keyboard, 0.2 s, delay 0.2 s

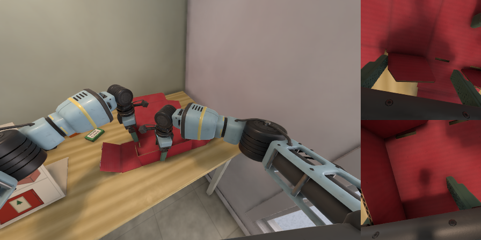R -98 500 326, -22 97 -8, -36 0 93, 86. L -232 453 411, 0 100 2, 36 2 -93, 110. Base. Camera 517, 0 68 73, 100 0 0

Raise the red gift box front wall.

R> x2 L> d5 r9 s13 k1 x2
